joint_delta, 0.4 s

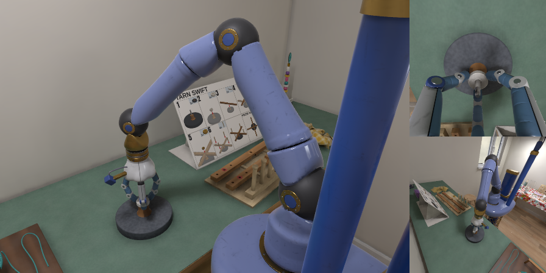R joints 3 33 31 109 -24 44 68, 468 162 894, -1 0 -100, 89 -45 -1, 34, tips 0 -26 146, 23 13 146, -21 12 145. Torso joints 530. Base. Camera -169 472 1471, 67 -58 -47, -65 -76 1

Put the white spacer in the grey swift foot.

R500501500500500500501525t500491500i513508502m487508502 B500500500
